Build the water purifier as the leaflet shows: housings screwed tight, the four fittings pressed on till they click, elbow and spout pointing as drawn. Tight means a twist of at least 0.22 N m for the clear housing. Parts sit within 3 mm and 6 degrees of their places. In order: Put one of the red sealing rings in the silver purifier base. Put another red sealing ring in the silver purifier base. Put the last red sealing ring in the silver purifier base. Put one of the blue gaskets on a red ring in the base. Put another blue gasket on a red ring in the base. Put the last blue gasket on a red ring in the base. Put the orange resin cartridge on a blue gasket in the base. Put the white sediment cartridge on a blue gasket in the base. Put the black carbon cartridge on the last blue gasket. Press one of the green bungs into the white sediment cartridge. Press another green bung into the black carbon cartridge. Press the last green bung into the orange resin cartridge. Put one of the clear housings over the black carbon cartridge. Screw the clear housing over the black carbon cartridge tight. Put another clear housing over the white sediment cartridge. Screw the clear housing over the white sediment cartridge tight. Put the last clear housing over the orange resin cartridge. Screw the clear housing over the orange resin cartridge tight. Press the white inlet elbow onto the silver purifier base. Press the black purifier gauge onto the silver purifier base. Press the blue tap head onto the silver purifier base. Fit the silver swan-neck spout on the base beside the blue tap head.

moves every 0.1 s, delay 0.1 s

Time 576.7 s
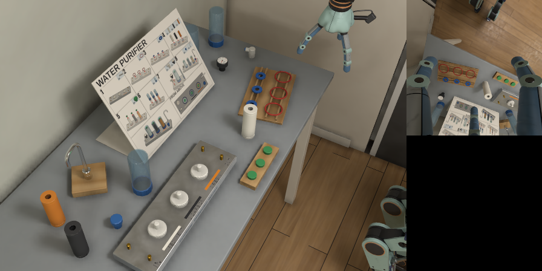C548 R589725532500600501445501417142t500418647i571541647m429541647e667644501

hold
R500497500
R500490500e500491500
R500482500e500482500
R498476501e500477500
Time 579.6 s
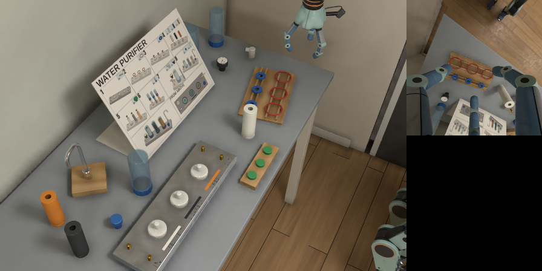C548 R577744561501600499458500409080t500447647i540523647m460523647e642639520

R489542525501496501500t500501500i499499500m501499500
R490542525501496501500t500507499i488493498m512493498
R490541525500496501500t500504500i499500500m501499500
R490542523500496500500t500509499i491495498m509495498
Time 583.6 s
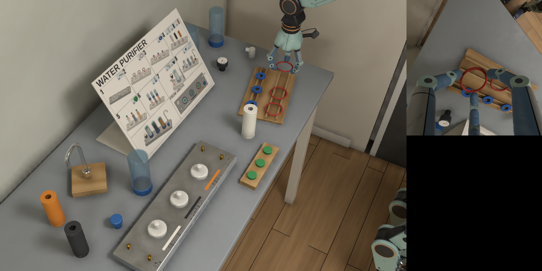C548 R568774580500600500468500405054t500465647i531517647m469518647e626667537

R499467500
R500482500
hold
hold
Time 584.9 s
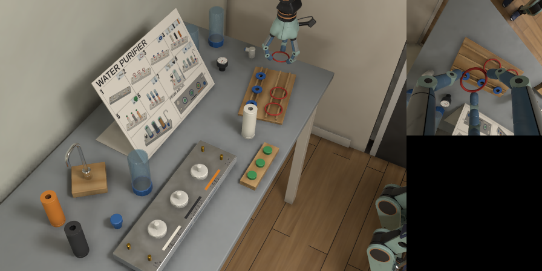C548 R562763575500600500469500405054t500465647i531517647m469518647e624660530

B510527503
B511530504
B511533504
B512535504
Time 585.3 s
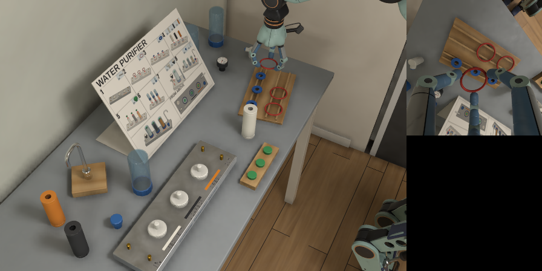C548 R550763565500600500470500405054t500465647i531517647m469518647e614660522

B512535505
B513537505
B513537505
B513538505
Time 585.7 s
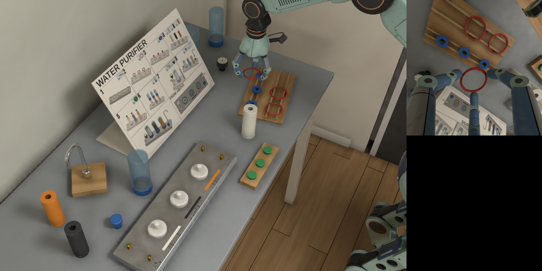C548 R536763553500600500471500404054t500465647i531517647m469518647e600660511

B513538505
B514538504
B513536504
B512535505
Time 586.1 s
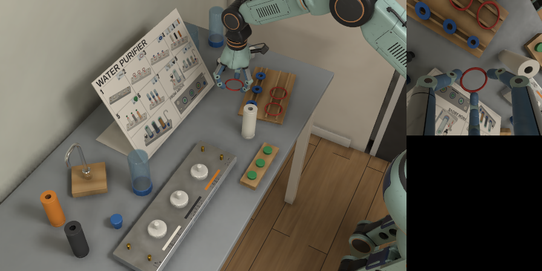C548 R521763540500600500472500404054t500465647i531517647m469518647e586660499

B511532505
B511531504
B510528503
B509525503
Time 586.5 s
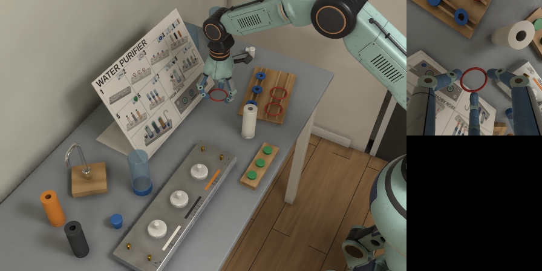C548 R508763528500600500474500403054t500465647i531517647m469518647e574660488

B508522503
B507519502
B505515502
B504511502
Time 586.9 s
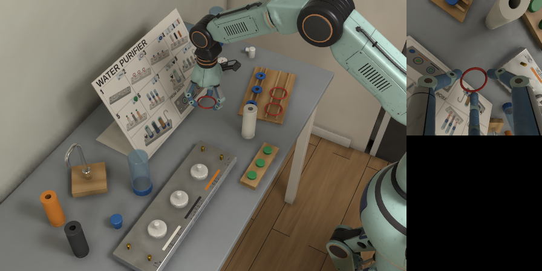C548 R500763521500600500474500403054t500465647i531517647m469518647e565660480

B503507501
B501504500
hold
hold
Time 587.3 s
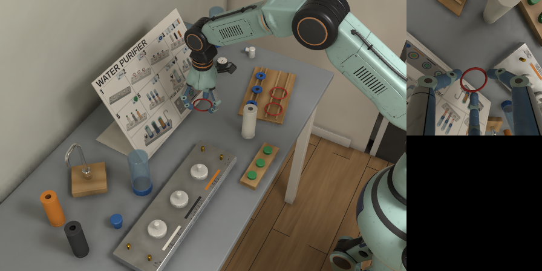C548 R498763519500600500475500403054t500465647i531517647m469518647e562660478

hold
hold
hold
hold
